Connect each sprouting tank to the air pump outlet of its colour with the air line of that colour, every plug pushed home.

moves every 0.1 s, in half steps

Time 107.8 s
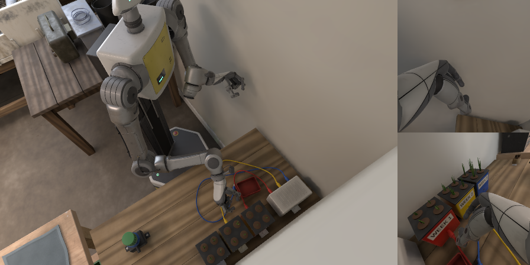C560 R516773314568568474450518415013t516530622i518572623m507547580r489543571e414752360 L531718430564557449437500422013t516470622i518429623m507453580r489457571e473754492

R377516448486486503500e359474469
R379520456488492511500e376468476
R384522462492494520500e400466479
R405528472497496530500e435472477
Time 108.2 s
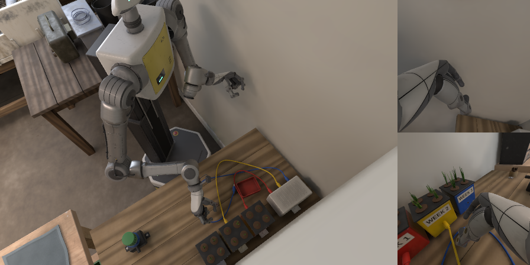C560 R491778305563573473455506411013t516530622i518572623m507547580r489543571e388746355 L531718430564557449437500422013t516470622i518429623m507453580r489457571e473754492

R430528482503496537500e471478474
R464524491506496533500e499488476
R487518497505496522500
R498510501502498513500
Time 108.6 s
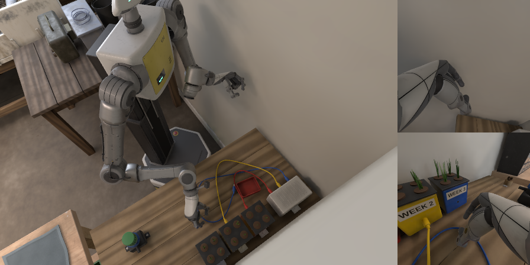C560 R484783303548585477457501410013t516530622i518572623m507547580r489543571e384743350 L531718430564558449437500422013t516470622i518429623m507453580r489457571e473754492

hold
hold
hold
hold
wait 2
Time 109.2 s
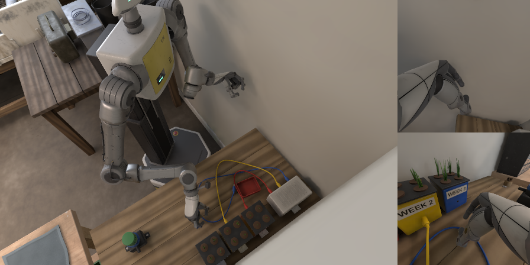C560 R484784303546586478457500410013t516530622i518572623m507547580r489543571e385743350 L531718430564557449437500422013t516470622i518429623m507453580r489457571e473754492

hold
R508504498500498500500t500501500i500499500
R517510494501496502500i500499500
R522516491501494502500t500504499i500497499m500500499r500500499
R522520491501494502500t500501500i500499500m500501501r499500500
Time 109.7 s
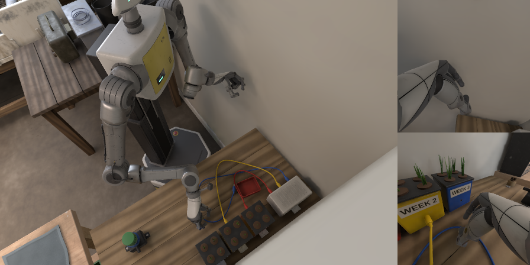C560 R487786301546586479459500409011t517531622i518571623m507547579r489543571e388743349 L531718430564557449437500422013t516470622i518429623m507453580r489457571e473754492

R517520494501494502500t500504500i500496500r500500501
R507516496501494502500t500501500i500499500r500500501
R502510499501496502500t500504499i500496499m500500498r500500498
R500506500t500501500i500499500m499500500r500500499e503496492
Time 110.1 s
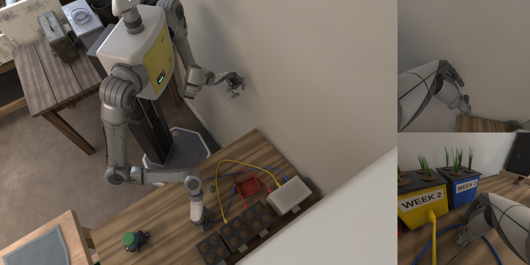C560 R489790300545587482463500407008t517534622i518568623m507547580r489543571e389743348 L531718430564557449437500422013t516470622i518429623m507453580r489457571e473754492

R501502502
Rt500503499i500497499m500500499r500500499
Rt500499501i500501501m500500501r500500501
Rt500502500i500498500m500500499r501500500
Rt500504499i501496499m500500497r500501498
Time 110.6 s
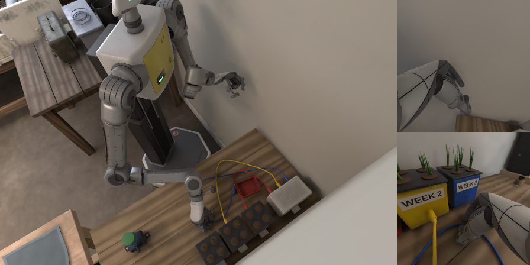C560 R489791300545587482463500407005t517536622i518567623m507547579r489543571e390743347 L531718430564557449437500422013t516470622i518429623m507453580r489457571e473754492

Rt500505499i501495498r500500497
Rt500504499m500500497r500500497
R499498503t500503499i500497499m500500497r500500497
Rt500499501i499501502m500500504r500500504
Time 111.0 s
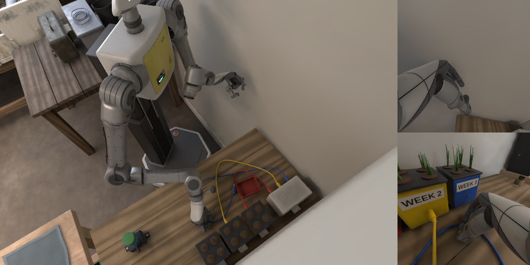C560 R489791300545587482463500407000t518541620i519562621m507547574r489544567e390743347 L531718430564557449437500422013t516470622i518429623m507453580r489457571e473754492

Rt500501502i500499503m500500505
Rt500501502i500498502r500500504
Rt500503501i500496501r500500501
Rt501505500i500495500
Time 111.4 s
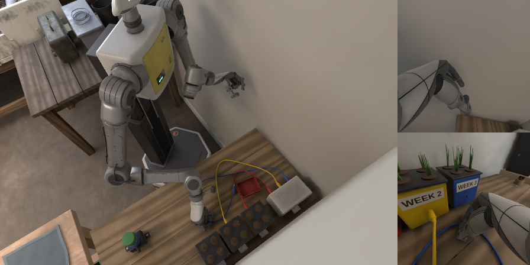C560 R489791300545587482463500407000t518542623i519560624m507547580r489544571e390743347 L531718430564557449437500422013t516470622i518429623m507453580r489457571e473754492

Rt501505500i501495500
Rt501505500i501495500
Rt501506500i501495499
Rt501502499i500498499
Rt501506497i501494497m500500499r500500499
